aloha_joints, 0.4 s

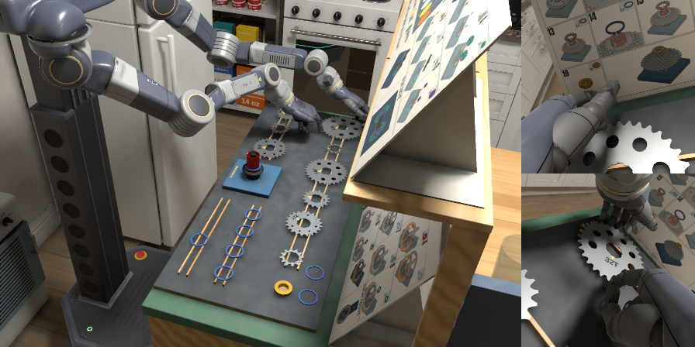R joints -34 60 -59 40 17 -58 59, 507 267 20, 2 5 -100, 94 34 3, 0, tips 33 78 94, 28 105 123, 6 40 64, -10 37 59, -22 38 55. L joints 50 48 -60 60 46 -46 17, 648 349 14, 13 -27 -95, -96 -28 -5, 0, tips 64 -96 80, 23 -80 105, 5 -87 111, -13 -80 106, -31 -69 91. Torso joints 662. Base. Camera 780 -1077 899, -23 76 -61, 95 30 3
[0.880, 0.836, -1.048, 1.041, 0.795, -0.800, 0.305, 0.00, 0.064, -0.096, 0.080, 0.023, -0.080, 0.105, 0.005, -0.087, 0.111, -0.013, -0.080, 0.106, -0.031, -0.069, 0.091, -0.596, 1.043, -1.036, 0.692, 0.296, -1.012, 1.032, 0.00, 0.033, 0.078, 0.094, 0.028, 0.105, 0.123, 0.006, 0.040, 0.064, -0.010, 0.037, 0.059, -0.022, 0.038, 0.055, 0.662, 0.000, 0.000, 0.000]

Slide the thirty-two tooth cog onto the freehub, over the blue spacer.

[0.886, 0.845, -1.043, 1.071, 0.790, -0.834, 0.322, 0.00, 0.064, -0.096, 0.079, 0.023, -0.080, 0.105, 0.005, -0.082, 0.111, -0.013, -0.077, 0.106, -0.031, -0.068, 0.091, -0.587, 1.054, -1.028, 0.719, 0.304, -1.044, 1.019, 0.00, 0.033, 0.079, 0.094, 0.029, 0.113, 0.119, 0.006, 0.040, 0.064, -0.010, 0.037, 0.060, -0.022, 0.038, 0.055, 0.662, 0.000, 0.000, 0.000]
